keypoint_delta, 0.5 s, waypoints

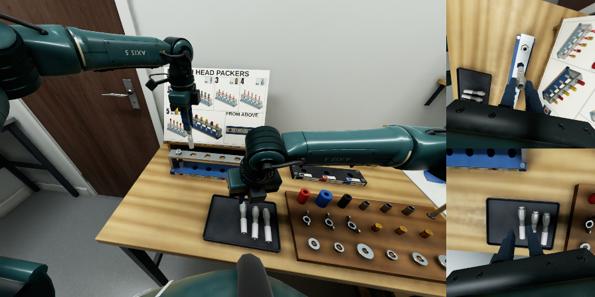R 63 378 255, -3 98 20, 99 0 14, 23. L -114 275 464, 0 100 0, 13 0 99, 18. Base. Head 8 39. Camera 492, 0 63 78, 100 0 0

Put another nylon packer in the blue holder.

R493545499512507469512504452 L500500500500500491502500509 B500500500
